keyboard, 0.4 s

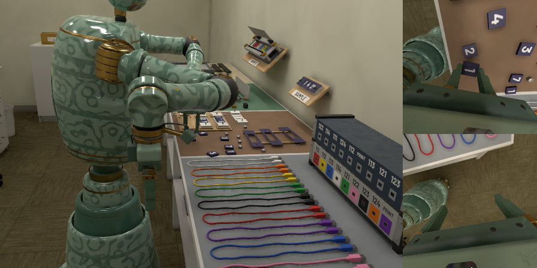R -102 399 718, 0 100 0, 15 0 -99, 110. L -26 497 1408, 0 100 -1, 99 0 -15, 35. Base. Camera 557, 1 34 94, 100 -3 0

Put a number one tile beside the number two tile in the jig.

L> d14 r6 w91 k1 q5 j1 x8
